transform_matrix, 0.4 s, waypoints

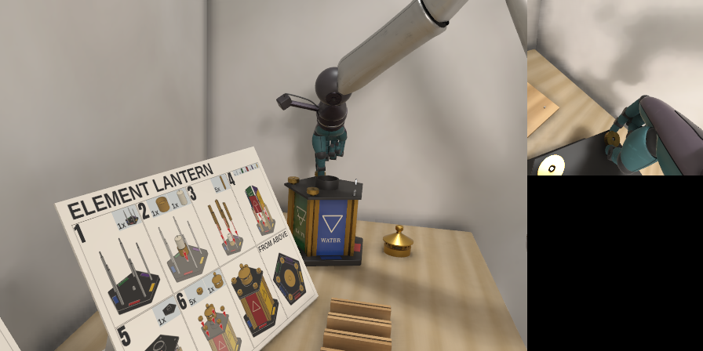R 535 -306 964, 0 0 -100, 11 -99 0, 8, tips 12 31 123, 17 63 125, 7 45 63, -10 42 56, -22 41 51. Base. Camera 432 821 1255, 20 -94 -26, -98 -21 3
matrix: 0.994 0.109 0.005 0.535 0.109 -0.994 0.000 -0.306 0.005 0.000 -1.000 0.964; gripper: 0.008; thumb: 0.012 0.031 0.123; index: 0.017 0.063 0.125; middle: 0.007 0.045 0.063; ring: -0.010 0.042 0.056; little: -0.022 0.041 0.051
base: 0.000 0.000 0.000

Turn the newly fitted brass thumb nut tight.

matrix: 1.000 -0.022 0.004 0.534 -0.022 -1.000 0.000 -0.307 0.004 0.000 -1.000 0.964; gripper: 0.000; thumb: 0.022 0.069 0.104; index: 0.023 0.027 0.105; ring: -0.011 0.043 0.056; little: -0.022 0.042 0.050
